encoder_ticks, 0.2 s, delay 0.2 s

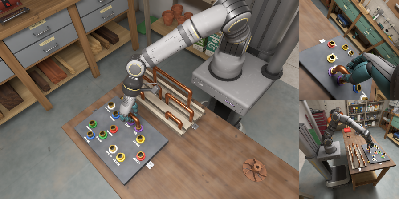R joints -18 32 -44 99 54 42 -56, 534 -98 85, -16 3 -99, 99 7 -16, 10, tips 13 27 104, 18 50 105, 4 49 104. Torso joints 534. Base. Camera 748 269 768, -37 -45 -81, -71 70 -6
1849,2412,1553,3171,2659,2524,1407,10,13,27,104,18,50,105,4,49,104,534,0,0,2048

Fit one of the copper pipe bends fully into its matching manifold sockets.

1864,2427,1574,3181,2684,2502,1382,0,13,45,98,17,42,102,4,40,99,534,0,0,2048
